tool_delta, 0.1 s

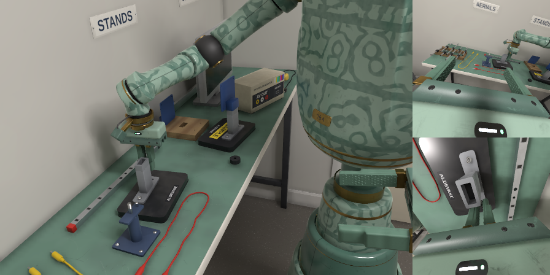R -189 498 800, 0 100 0, -97 0 25, 10. L 167 310 374, -94 12 32, 32 2 95, 110. Base. Camera 567, -3 47 88, 100 7 0

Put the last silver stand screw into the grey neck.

R500494516500500500490 L500500500 B500500500
